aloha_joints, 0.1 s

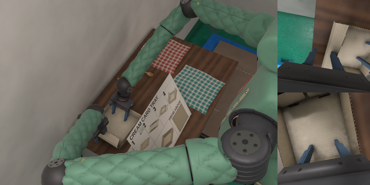R joints 71 30 -116 91 75 -38 -18, 702 -44 17, 3 30 -95, 100 -9 0, 70. L joints 79 34 -119 98 73 -57 66, 701 141 79, 0 0 -100, -8 -100 0, 45. Torso joints 935. Base. Camera 136 738 1534, 29 -51 -81, -87 -49 -1
[1.372, 0.596, -2.078, 1.703, 1.276, -0.989, 1.159, 0.41, 1.242, 0.517, -2.033, 1.585, 1.317, -0.671, -0.307, 0.64, 0.935, 0.000, 0.000, 0.000]

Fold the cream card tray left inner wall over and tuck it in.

[1.365, 0.578, -2.073, 1.696, 1.273, -0.996, 1.172, 0.41, 1.235, 0.514, -2.035, 1.576, 1.307, -0.665, -0.301, 0.64, 0.934, 0.000, 0.000, 0.000]
